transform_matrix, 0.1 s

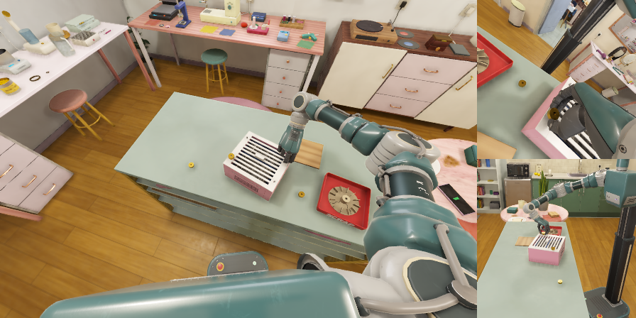R 491 -252 131, 0 0 -100, -89 45 0, 20, tips 15 27 124, 24 62 125, 6 62 125, -10 40 64, -21 39 58. Base. Head -5 58. Camera 123 -9 738, 53 -4 -85, -9 -100 0
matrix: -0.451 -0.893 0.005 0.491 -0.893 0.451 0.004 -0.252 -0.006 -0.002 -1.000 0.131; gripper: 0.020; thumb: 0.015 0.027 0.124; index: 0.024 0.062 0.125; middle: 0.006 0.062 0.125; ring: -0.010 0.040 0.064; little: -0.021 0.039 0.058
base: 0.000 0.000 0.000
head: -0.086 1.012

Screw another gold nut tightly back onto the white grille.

matrix: -0.806 -0.592 0.006 0.490 -0.592 0.806 0.003 -0.252 -0.007 -0.001 -1.000 0.131; gripper: 0.004; thumb: 0.016 0.038 0.121; index: 0.022 0.056 0.124; middle: 0.006 0.056 0.123; ring: -0.010 0.040 0.061; little: -0.020 0.039 0.056
head: -0.084 1.009
